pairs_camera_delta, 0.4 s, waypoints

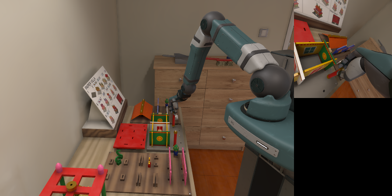R 161 88 1307, 1 90 44, -41 -40 82, 9, tips 14 34 124, 21 57 125, 4 61 125. Base. Camera 745, -1 -91 -42

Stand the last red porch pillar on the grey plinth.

position x=+0 y=+8 z=+3 rotation rx=+0.1 ry=+0.0 rz=+0.0 grip=-9 thumb thumb_x=+2 thumb_y=+12 thumb_z=-4 index index_x=-1 index_y=-7 index_z=-2 middle middle_x=+0 middle_y=-6 middle_z=-2 | base forward=+0 left=+0 turn_left=+0.0
